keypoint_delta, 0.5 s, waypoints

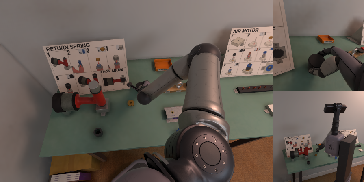R 22 663 463, -41 81 41, 68 -3 73, 46, tips 13 14 104, 19 72 107, 5 72 105, -9 36 47. Base. Head -37 57. Camera 715, 0 84 55, 100 0 0

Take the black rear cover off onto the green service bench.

R502521501511500511492501490t500510498i500498500m500492499r500499500 B500500500 E501500
